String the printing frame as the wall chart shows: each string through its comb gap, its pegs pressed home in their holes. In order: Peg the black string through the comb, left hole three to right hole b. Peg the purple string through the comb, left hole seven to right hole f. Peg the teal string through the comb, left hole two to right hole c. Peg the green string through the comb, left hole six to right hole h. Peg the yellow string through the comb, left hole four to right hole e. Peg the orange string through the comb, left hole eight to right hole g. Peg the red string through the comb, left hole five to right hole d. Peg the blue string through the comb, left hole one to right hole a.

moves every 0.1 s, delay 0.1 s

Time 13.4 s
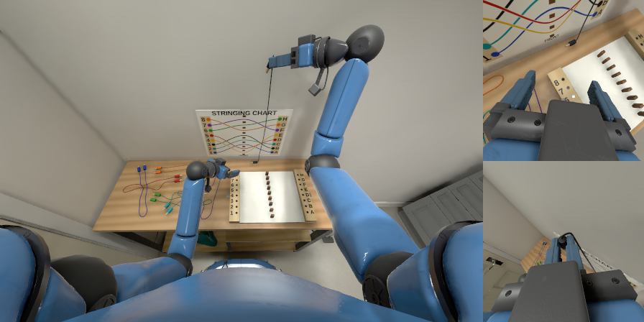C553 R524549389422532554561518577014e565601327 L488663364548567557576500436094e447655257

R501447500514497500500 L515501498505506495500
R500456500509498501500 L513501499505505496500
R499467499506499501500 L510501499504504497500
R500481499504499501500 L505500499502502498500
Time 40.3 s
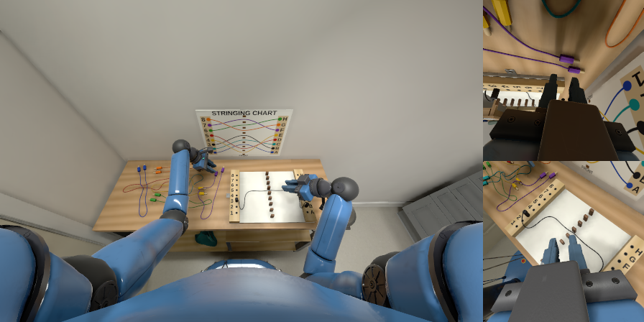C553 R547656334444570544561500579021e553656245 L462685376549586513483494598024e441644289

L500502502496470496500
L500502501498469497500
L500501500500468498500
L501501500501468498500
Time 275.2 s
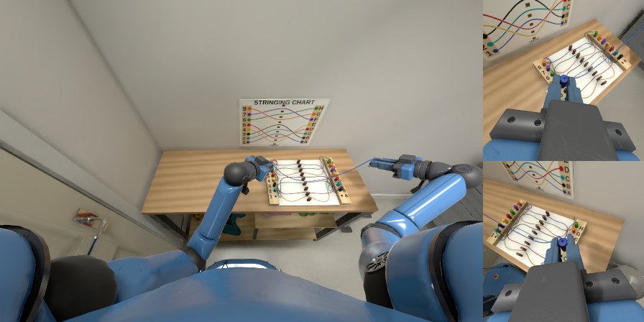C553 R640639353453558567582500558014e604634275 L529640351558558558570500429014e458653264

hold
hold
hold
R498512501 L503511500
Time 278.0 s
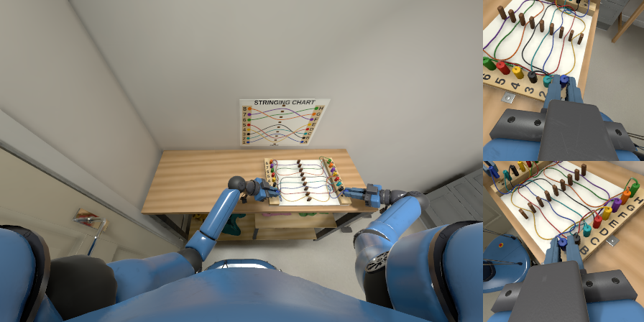C553 R627682339432557546556500583014e599638272 L543682338581557512515499401014e455653262

hold
R499500500
hold
hold
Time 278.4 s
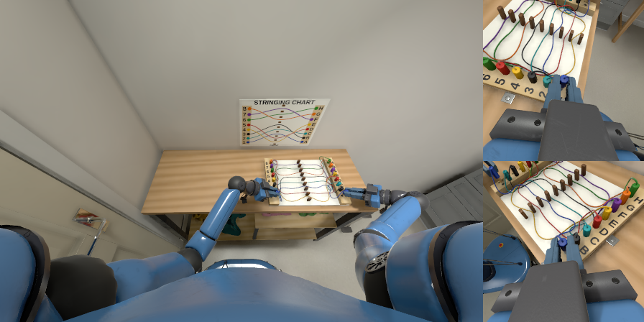C553 R627682339432557546556500583014e599638272 L543682338581557512515499401014e455654262

L500500500
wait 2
R500502500499500500500 L499502500501501501500
R501504499 L499505500
R501505499 L499505500
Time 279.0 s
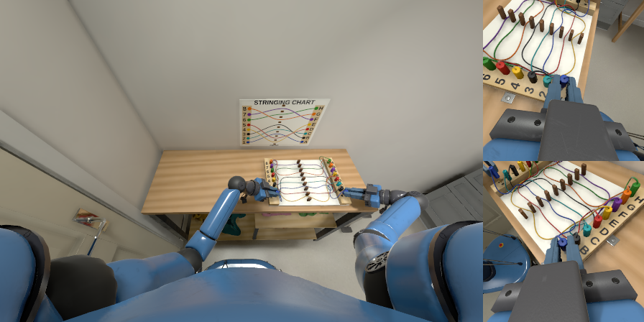C553 R627683339432557546556501583014e600638272 L543683338581558512514500401014e455653262

R501505499 L499505500
R500505500 L500505500
R500505500 L500505499
R500505500500500499500 L499506500
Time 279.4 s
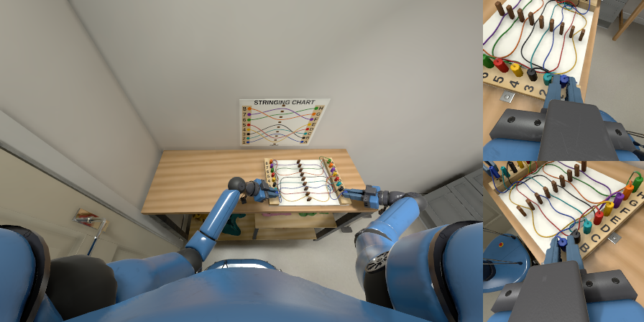C553 R628685339432557545556501583014e600637272 L543685338581558512515500401014e455654262

R500507500 L499508500500500501500
R500508501499500499500 L500508500
R500507501 L500507500500500502500
R500508501499500498500 L500509500
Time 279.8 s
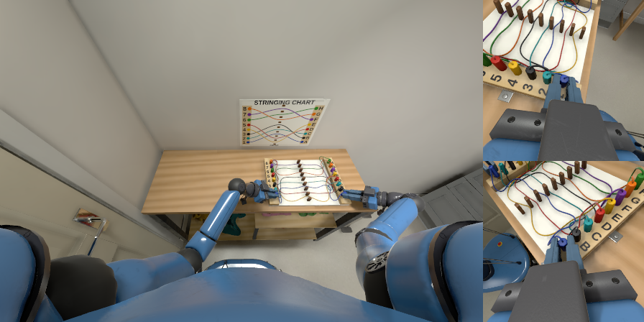C553 R628687339432558545556500583014e601637273 L543686339581557512515501401014e456654262

R499510501498500498500 L500511500499500503500
R499511501 L500512501
R500510501 L501511501
hold
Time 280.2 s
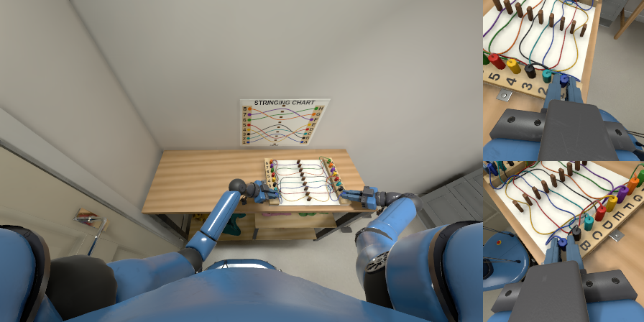C553 R628689340433558545555500583014e601637274 L543688339581558512514501401014e456653263

hold
R500504500 L500505500
R500500500498500499510 L499501500499499503510
R500499500498500499506 L499500500499500502507
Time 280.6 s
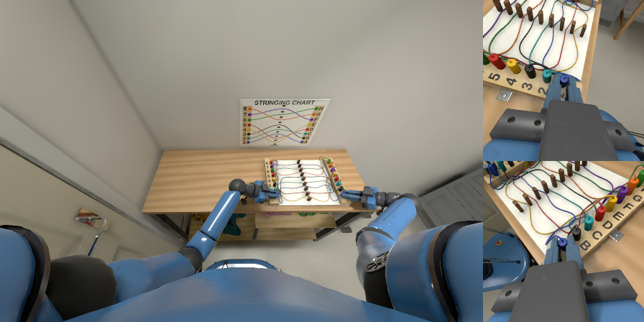C553 R628688339433558545556500583014e600638273 L543688339580558512515501401014e456654262

R500499499499500499500
hold
hold
R500499500
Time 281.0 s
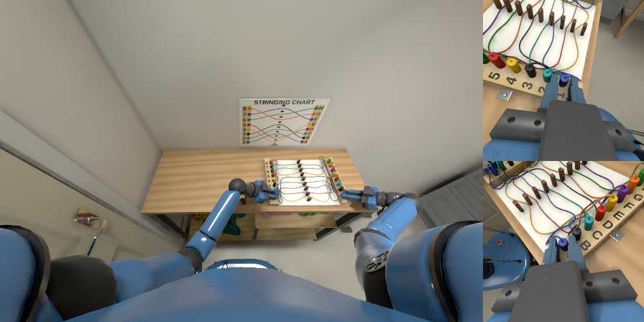C553 R628688339433559545556500583020e600638272 L542688338580559512514500401021e455653262

R501499500 L499499499
R506493496 L493493499
R512487492501500501500 L486485498
R514482492504500505500 L482473496500499500500
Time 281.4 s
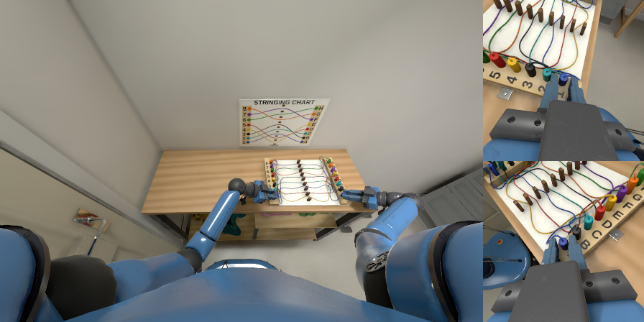C553 R629686338433559545556500583020e601637272 L540686338580559512514500401021e454654260

R513480493505500509500 L483462496500498501500
R512480498503502503500 L488454494500496502500
R512478503499505495500 L492452493499493504500
R511471508498508491500 L494465490498488507500
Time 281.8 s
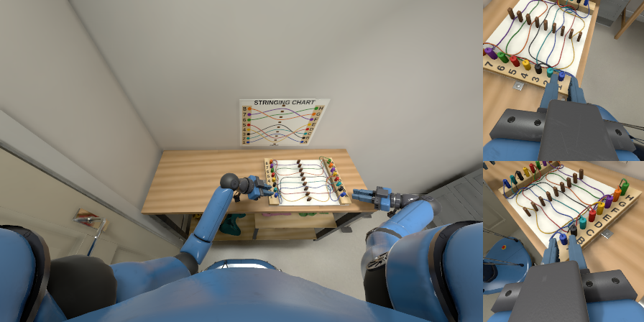C553 R635678336431554549558499582020e605635271 L533668336577561516520501402021e452654258

R510465509498511491500 L494480488497484508500
R504468503497515497500 L494481489497485507500
R499476497495518502500 L496477493498490505500
R501484499493519500500 L498484497499495502500
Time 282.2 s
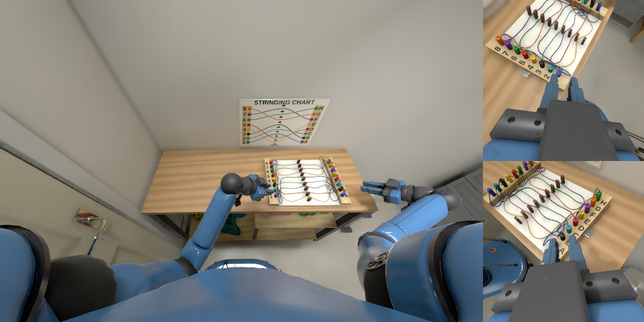C553 R638663338448562559575499566020e599640268 L531656331565570529541501409021e454655257

R505488504492519496500
R506485506493517495500
R505481505496514497500
R502486502499508499500
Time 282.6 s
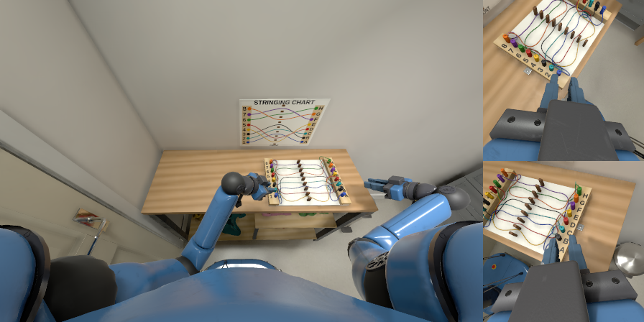C553 R640657339467570563588500547020e594643266 L531655331564571530542500409021e454655257

hold
hold
hold
hold
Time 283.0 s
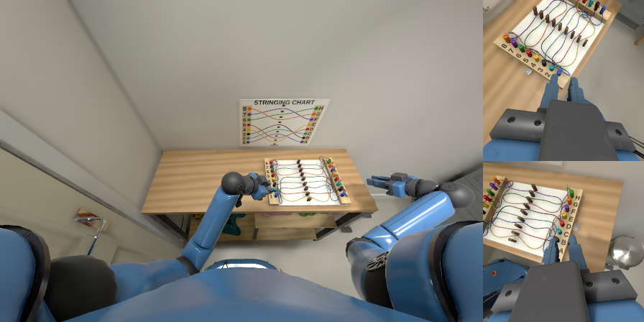C553 R641655340470571564590500543020e593643267 L531655331564571530542500409021e454655257

hold
R500499500
hold
L500500500
